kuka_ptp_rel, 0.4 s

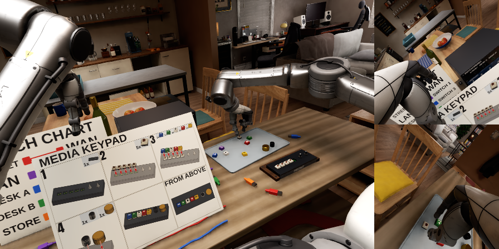R joints 99 28 -86 55 -107 105 -63, 730 -100 50, 0 0 -100, 26 -97 0, 13, tips 15 30 134, 16 72 136, 7 47 80, -11 43 71. L joints 62 91 -13 111 92 -100 38, 534 453 333, 0 0 -100, -100 0 0, 104, tips 9 10 133, 25 -112 135, 7 -113 135, -11 -113 131. Torso joints 541. Base. Camera -8 359 516, 86 -26 -43, -34 -93 -13

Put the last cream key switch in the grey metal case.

R: PTP_REL {A1 -1.87, A2 -1.46, A3 -0.71, A4 -1.83, A5 -0.92, A6 -2.03, A7 0.13}
R: GRIP(6.8)
R: SET_thumb({thumb_x 0.5, thumb_y 4.0, thumb_z -0.1})
R: SET_index({index_x 1.2, index_y -5.8, index_z 0.1})
